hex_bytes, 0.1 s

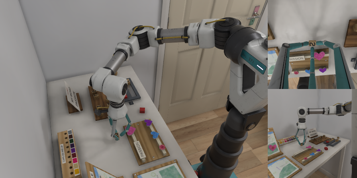R -68 838 637, -1 100 0, 30 0 96, 22, tips 0 -21 199, 18 10 200, -9 6 200. Base. Camera 892, 0 66 75, 100 0 0

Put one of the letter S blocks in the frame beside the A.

8629197EB81280A919F56800800800800800800800800800800800800
